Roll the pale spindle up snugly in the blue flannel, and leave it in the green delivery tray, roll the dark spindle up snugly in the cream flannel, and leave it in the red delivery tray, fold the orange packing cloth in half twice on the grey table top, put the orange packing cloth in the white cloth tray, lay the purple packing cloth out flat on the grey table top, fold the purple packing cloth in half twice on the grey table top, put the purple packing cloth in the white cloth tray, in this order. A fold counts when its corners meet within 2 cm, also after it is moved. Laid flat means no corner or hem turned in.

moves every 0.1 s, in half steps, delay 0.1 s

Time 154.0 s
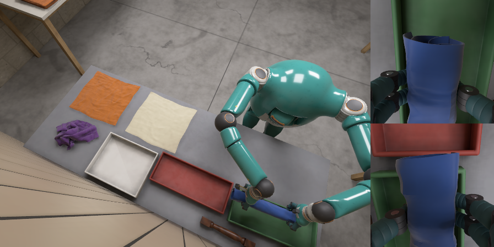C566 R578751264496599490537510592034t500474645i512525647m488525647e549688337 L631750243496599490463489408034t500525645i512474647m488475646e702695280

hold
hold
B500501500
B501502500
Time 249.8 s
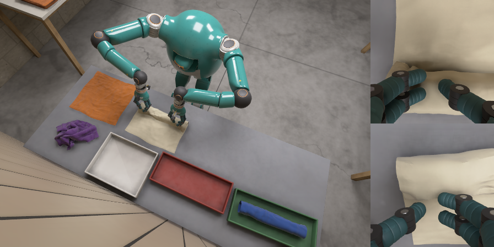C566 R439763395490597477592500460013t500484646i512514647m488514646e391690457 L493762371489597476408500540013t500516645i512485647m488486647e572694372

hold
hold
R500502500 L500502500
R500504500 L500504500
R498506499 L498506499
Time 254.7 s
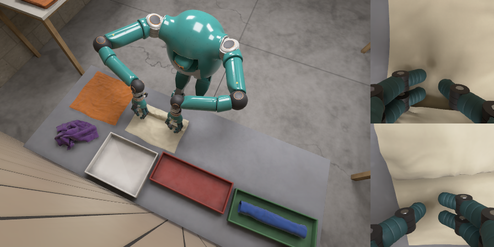C566 R435769386490597477592500460013t500484646i512515647m488514646e393694453 L489767362490597477408500540013t500516645i512485647m488485647e568698372

R498510493 L498510493
R498510493 L497510495
R497512495 L497510495
R497512495 L497512495
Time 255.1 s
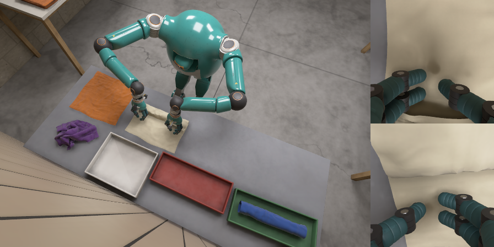C566 R434771385490597477592500460013t500484646i512515647m488514646e393696452 L488769361490597476408500540013t500516645i512485647m488485647e568699372

R498510493 L498512493
R499510494 L499512494
R498512496 L498512496
hold
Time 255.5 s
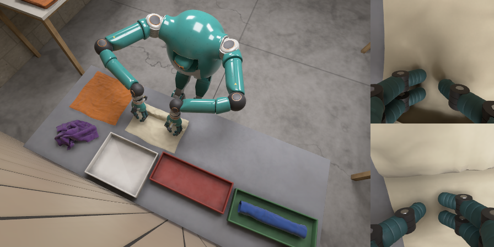C566 R434774383490597477592500460013t500484646i512514646m488514646e394697451 L488772359490597476408500540013t500516645i512485647m488485647e567700372

R496508499500502500500
hold
hold
R494504495 L497500495
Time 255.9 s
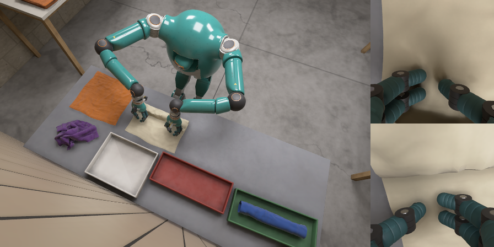C566 R434774383490597477591499460012t500484646i512514646m488514646e394698451 L488772359490597476408500540013t500516645i512485647m488486646e567701372

R491500492i500502501 L495496491
R490496490 L494490488500502500500
R493488489i500502501 L496484489
R498478493i500501501 L498478493
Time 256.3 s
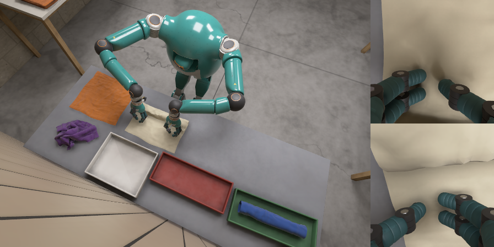C566 R432773381490597477591500459013t500484646i512515647m488514646e394698451 L487771357490597477409500541013t500516645i512485647m488485646e566700371

R498472499i500499500 L500474497
R499468502i500499500 L500472500
R499468502 L499472502
R502472501 L500472503
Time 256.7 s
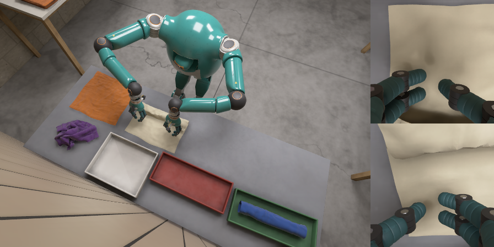C566 R432768381490597477591500459013t500484646i512515647m488514646e394695452 L487766357489597477409500541013t500516645i512485647m488485646e567698372

R502476504 L502476504
R504478511 L505480509
R507482516 L506484515
R509488520 L508486519
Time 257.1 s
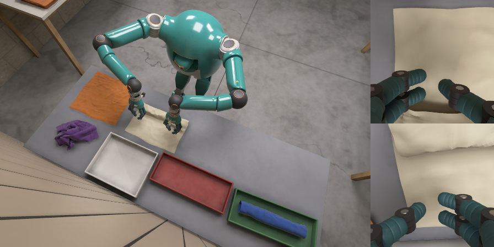C566 R433762382490597477591500459013t500484646i512515647m488514646e393692453 L487761358489597477409500541013t500516645i512485647m488485646e567695372

R510492523 L509490520
R508494519 L507494516
R506496512e500488503 L506496512
R503498505e502488501
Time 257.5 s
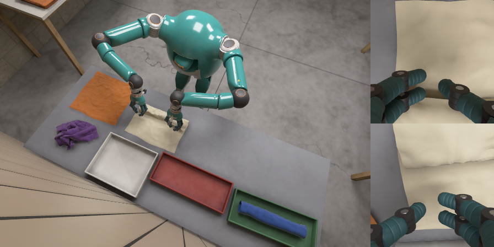C566 R435760387490597477591500459013t500484646i512515647m488514646e392691455 L489758362489597476409500541013t500516645i512485647m488485646e569694372

Re500498500 L502500501
hold
hold
R498498499499500502500
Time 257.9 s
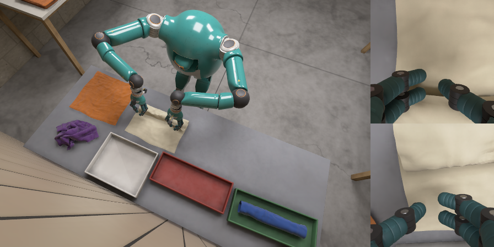C566 R435760387490597477591500459013t500484646i512515647m488514646e392690455 L489758363489597477409500541013t500516645i512485647m488485646e569694372

R500500500
R500502500503500500500 L500502500501500498500
R500504500504500498500 L500504500504500498500
R500506500505500497500 L500508500507500498500
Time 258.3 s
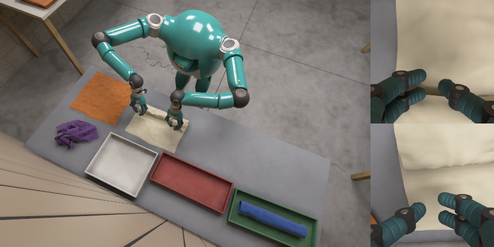C566 R435760387489597477591500459013t500484646i512515647m488514646e392690455 L489758363490597477409500541013t500516645i512485647m488485646e569693372

R501508498508500496500 L500512500508500496500
R501512498511500496500 L498514499509500495500
R500516497512500494500 L498516499513500493500
R498516499515500494500 L500516497515500494500
